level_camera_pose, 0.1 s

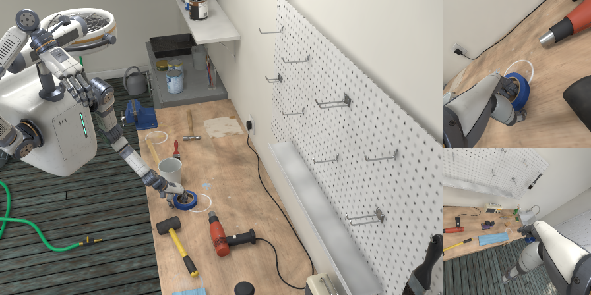R -422 621 1092, 0 100 0, 85 0 -53, 96, tips 15 -12 123, 21 106 124, 4 106 125, -13 107 122, -28 104 102. L -243 1461 1510, 0 100 1, -90 0 -44, 42, tips 15 -21 124, 21 -77 125, 4 -80 125, -12 -79 122, -27 -80 109. Camera 1481, -2 60 80, 100 3 0
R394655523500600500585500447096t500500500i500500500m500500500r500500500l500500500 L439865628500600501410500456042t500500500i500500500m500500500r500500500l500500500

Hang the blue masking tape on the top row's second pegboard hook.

L439865627500600501410500456036t499499501i500504501m500508501r500505500l500503500
